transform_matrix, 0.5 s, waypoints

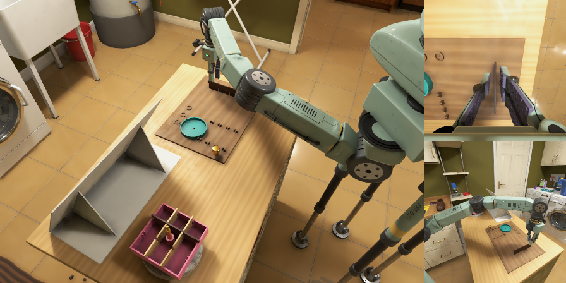R 487 -605 81, 0 0 -100, -71 -71 0, 18. Base. Camera 792 363 861, -19 -62 -76, -96 29 0
matrix: 0.709 -0.705 0.001 0.487 -0.705 -0.709 -0.002 -0.605 0.002 0.001 -1.000 0.081; gripper: 0.018
base: 0.000 0.000 0.000

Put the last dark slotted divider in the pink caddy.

matrix: 0.715 -0.699 0.002 0.487 -0.699 -0.715 -0.003 -0.604 0.003 0.001 -1.000 0.056
